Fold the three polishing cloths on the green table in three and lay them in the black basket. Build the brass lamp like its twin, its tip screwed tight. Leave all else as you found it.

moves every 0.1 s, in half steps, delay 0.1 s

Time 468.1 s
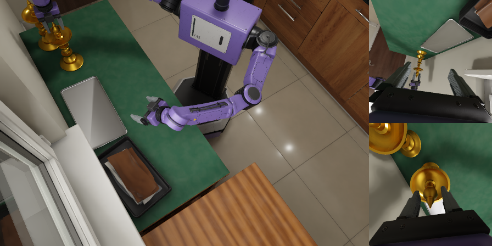C566 R370770487500600500593500536051e434732538 L472770387434558547442501418093e583757396

R500500500500500500492
hold
R500500500500500500492
hold
R501500502500500500492
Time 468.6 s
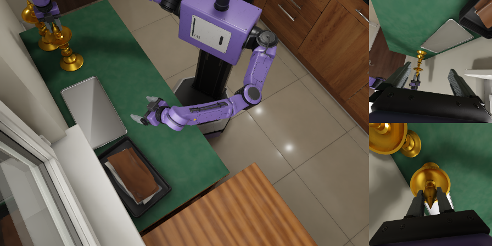C566 R370770487500600500593500536032e434732538 L472770387434558547442501418093e583757396

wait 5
R500500500
hold
hold
hold
R500500500500506500500
R500500500500514500500
R500500500500522500500
R500500500500528500500
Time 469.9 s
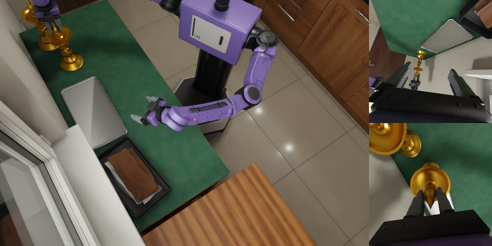C566 R370770487500600500594500534033e434732538 L472770387434558547442501418093e583757396

R500500500500528500500
R500500500500524500500
R500500500500518500500
R500500500500514500500
R500500500500512500500
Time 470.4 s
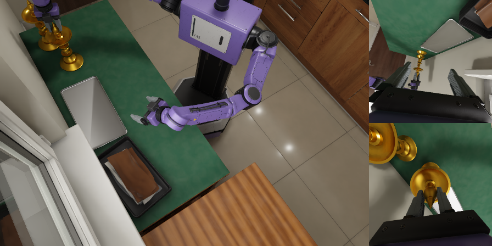C566 R370770487500600500598500518033e434733538 L472770387434558547442501418093e583757396

R500500500500496500500
hold
hold
hold
hold
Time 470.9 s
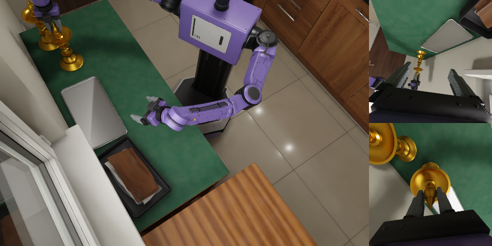C566 R370770487500600500598500518033e434733538 L472770387434558547442501418093e583757396

R500500500500500500519
hold
hold
hold
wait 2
R500500500500476500500
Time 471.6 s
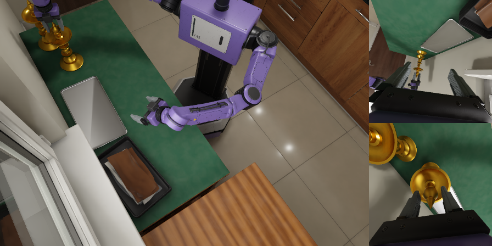C566 R370770487500600500598500518052e434733538 L472770387434558547442501418093e583757396

R500500500500432500500
R503498500500392500500
R503498500500372500500
R503498500498368501500
R500500500498366501500
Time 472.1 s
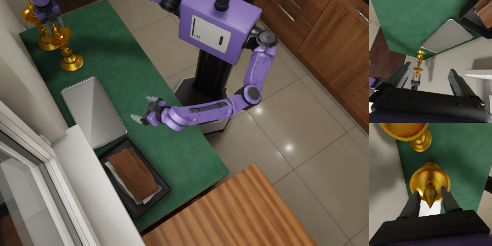C566 R370770487501600500569500572052e434732538 L472770387434558547442501418093e583757396

R498500501498390501500
R500500500500434500500
hold
hold
R500500500500500500500
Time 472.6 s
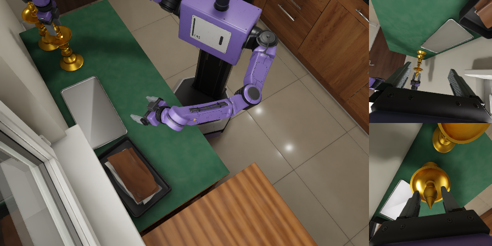C566 R370770487501600500517500599052e435731538 L472770387434558547442501418093e583757396

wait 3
R502498499500500500460
R502498499500500500460
R500500500500500500460
R501500502500500500490
R501500502500500500490
R500500500500500500490
hold
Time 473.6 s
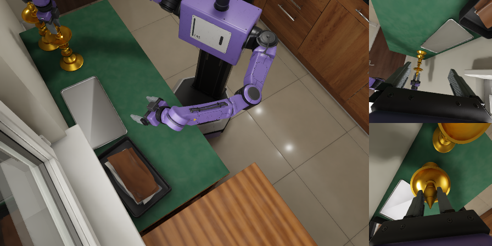C566 R370770487501600500517500599033e435731538 L472770387434558547442501418093e583757396

hold
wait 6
R501500502500504500500
R501500502500514500500
R500500500500522500500
R500500500500526500500
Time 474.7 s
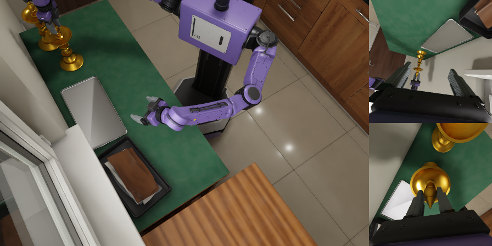C566 R370770487501600500521500598033e435731538 L472770387434558547442501418093e583757396

R500500500500526500500
R500500500500526500500
R500500500500528500500
R500500500500528500500
R500500500500524500500
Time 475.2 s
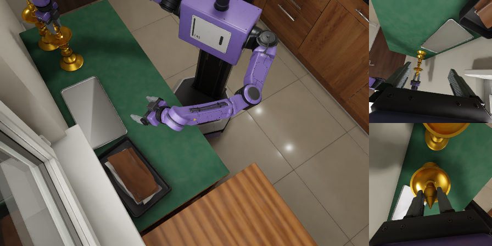C566 R370770487501600500539500592033e434731538 L472770387434558547442501418093e583757396

R500500500500518500500
R501500502500514500500
R501500502500510500500
R500500500500496500500
hold
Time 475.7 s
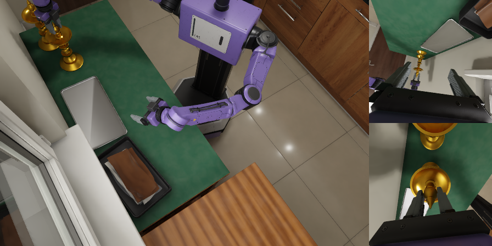C566 R370770487500600500549500587034e434731538 L472770387434558547442501418093e583757396

hold
hold
hold
R500500500500500500518
hold
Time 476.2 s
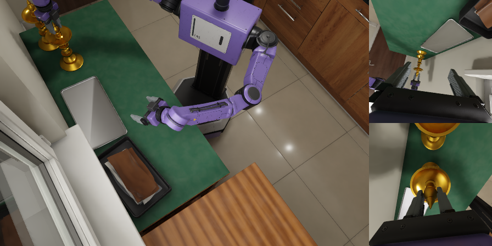C566 R370770487501600500547500588034e434731538 L472770387434558547442501418093e583757396

hold
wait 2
R500502500500500500491
R500504500500500500460
R500504500500500500460
R500502500500500500490
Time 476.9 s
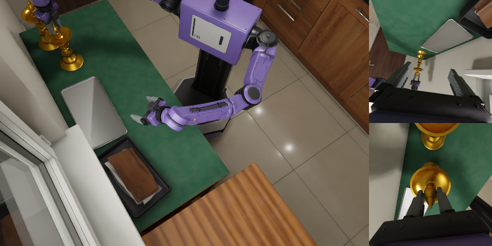C566 R370770487501600500547500588033e434731537 L472769387434558547442501418093e583757396

R500502500500500500490
R500502500500500500490
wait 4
R500502500500504500500
R500502500500510500500
R500502500500516500500
R500502500500518500500
R500502500500518500500
R500502500500518500500
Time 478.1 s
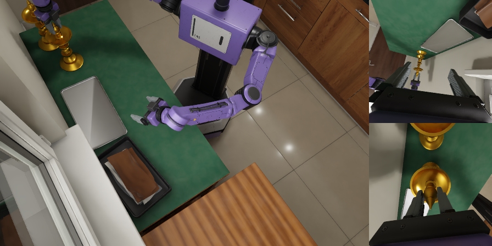C566 R370770487500600500553500585034e434731538 L472770387434558547442501418093e583757396

R500502500500518500500
R500502500500518500500
R500502500500518500500
R500502500500518500500
R500502500500518500500
